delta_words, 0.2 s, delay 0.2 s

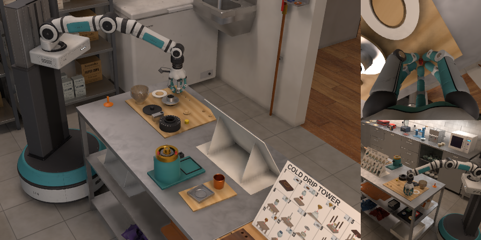R -5 1338 2406, 0 100 0, 89 0 46, 21, tips 0 -20 146, 19 -6 146, 11 15 146, -11 15 146, -17 -6 146. Base. Camera 2146, 1 54 84, 100 -1 0

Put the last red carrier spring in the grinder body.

R down 2 near 1 close 8t500504498i494502498m496495498r504494497l507502497 B500500500
